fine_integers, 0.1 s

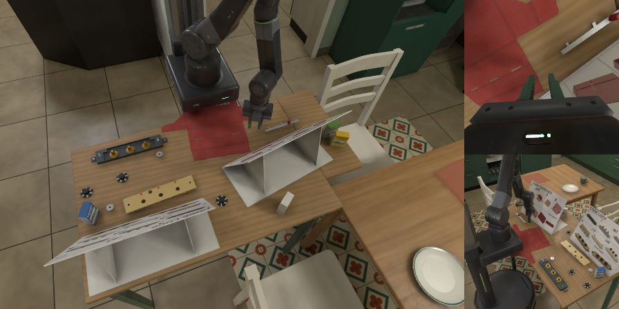R 347 122 875, 0 -1 -100, 49 87 -1, 27. Base. Camera 967 -253 1770, -49 23 -84, 36 93 4
34692,12227,87503,-7916,-30397,143,2685,0,0,0

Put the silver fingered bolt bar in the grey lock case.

32895,17080,86967,-5363,-30973,28,2685,-4,-2,0
